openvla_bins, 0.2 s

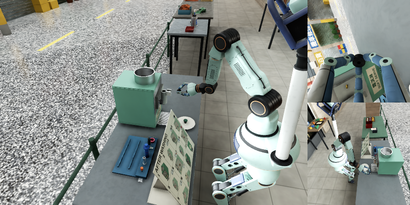R 195 -85 1477, -71 8 70, -7 98 -18, 26, tips 0 -20 146, 18 10 146, -19 11 146. Base. Camera 1714, -4 -80 -59

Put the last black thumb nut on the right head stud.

115 132 100 172 86 109 19 128 128 128 128 128 128 128 128 128 128 128 128
